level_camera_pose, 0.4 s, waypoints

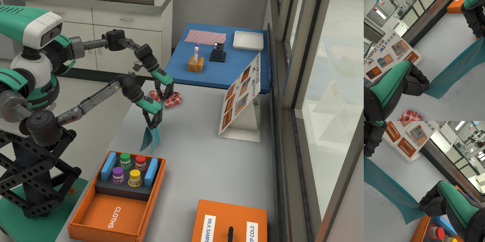R -82 856 1267, 0 100 0, 100 0 -1, 0, tips 14 37 125, 19 49 125, 3 48 126, -13 47 122, -28 49 109. L -45 852 1470, 1 100 -1, -93 1 36, 0, tips 13 -38 125, 19 -49 125, 4 -49 125, -13 -47 122, -28 -49 109. Base. Camera 1014, 2 55 83, 100 -4 0
R480714567500600500600500499000t500500500i500500500m500500500r500500500l500500500 L489713618501600499407501536000t500500500i500500500m500500500r500500500l500500500 B500500500

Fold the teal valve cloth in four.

R479715567t503522491i500488495m501494497 L488714618t504479492i500512495m501503499
